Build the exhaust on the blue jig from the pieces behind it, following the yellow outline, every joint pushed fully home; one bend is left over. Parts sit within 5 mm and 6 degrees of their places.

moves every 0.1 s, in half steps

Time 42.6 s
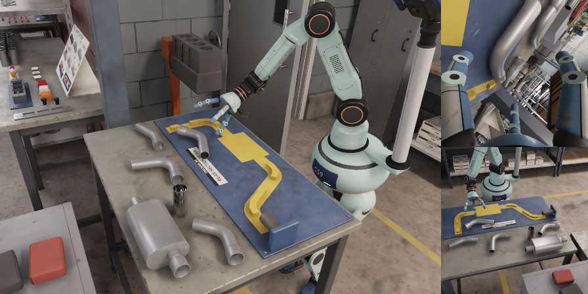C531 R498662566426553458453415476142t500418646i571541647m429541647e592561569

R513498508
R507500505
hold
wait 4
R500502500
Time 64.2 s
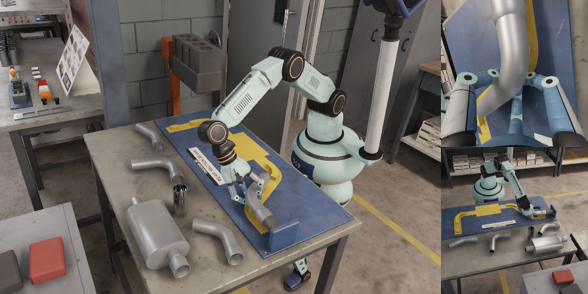C531 R534679466552584484420554525016t500473644i507509640m496509640e558589531

Ri480484484
hold
R500494502
R502492502
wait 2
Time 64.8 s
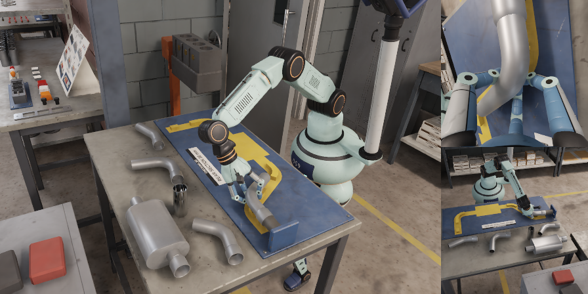C531 R534678466551584484420554525016t500474644i507509641m496510641e558589531

hold
R500496502499500490500
R502498502501500482500
R501500504501502478500
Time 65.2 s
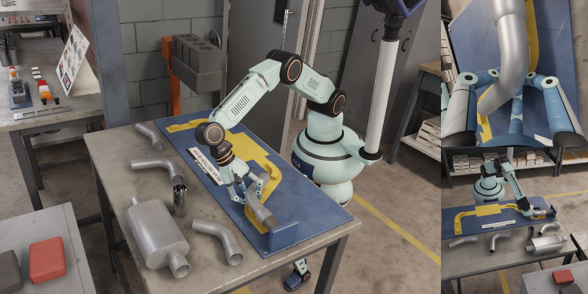C531 R534678466557581484424559526017t500473645i507509640m496510640e556591531

R503504505502502476500
R506504503502500476500
R506506503502500474500t500527486i481485485
R508508503502502474500
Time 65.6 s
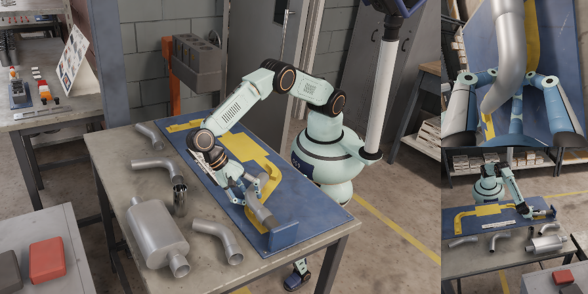C531 R533679467568572485433569528016t500471646i507507639m497509639e552599529

R510508503500502474500
R502498500500500502500i480486487m517483486
hold
R504498501
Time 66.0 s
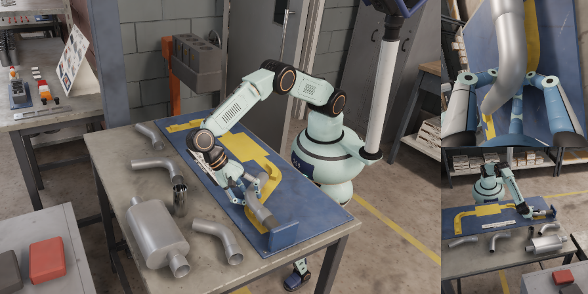C531 R533679467566573486432567528016t500472646i507508639m497509639e552600529

hold
hold
hold
R500500500500500500500
hold
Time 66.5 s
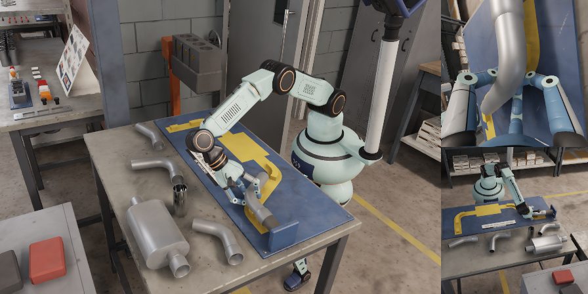C531 R533679467566574486431567528016t500471646i507507639m497509639e552599529

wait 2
Rt500527487i482487488m518485485
Rt500513495i491493495m509492494
Rt500499500i500499500m499500500
Rt500498500i503501501m497501501
